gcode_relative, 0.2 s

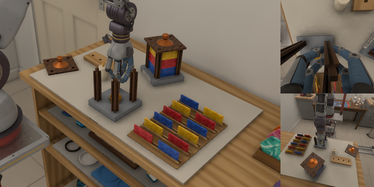R 703 12 965, -1 0 -100, 100 0 -1, 13, tips 19 -12 146, 18 17 146, -18 5 146, -18 -6 146. Camera -44 -733 1624, 62 54 -57, 68 -73 5

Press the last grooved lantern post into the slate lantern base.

G91 G1 X0.2 Y0.0 Z-1.8 A0.0 B0.0 C0.0 S0.0
